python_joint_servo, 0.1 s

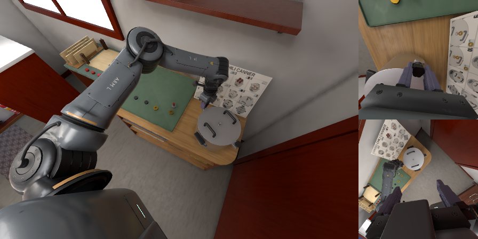R joints 153 1 -138 52 74 110 -54, 450 -13 745, 16 11 -98, -31 -94 -16, 94. L joints 102 24 -127 71 -63 20 50, 602 241 177, 0 0 -100, 100 4 0, 30. Torso joints 766. Base. Head 47 63. Camera 203 46 790, 31 33 -89, 73 -68 0
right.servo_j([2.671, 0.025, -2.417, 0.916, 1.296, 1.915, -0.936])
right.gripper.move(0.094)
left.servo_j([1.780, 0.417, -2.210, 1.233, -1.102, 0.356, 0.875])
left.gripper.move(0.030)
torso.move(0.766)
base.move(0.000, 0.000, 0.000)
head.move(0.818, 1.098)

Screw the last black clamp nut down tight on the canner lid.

right.servo_j([2.671, 0.025, -2.416, 0.916, 1.294, 1.916, -0.937])
left.servo_j([1.784, 0.411, -2.225, 1.239, -1.085, 0.361, 0.418])
left.gripper.move(0.000)
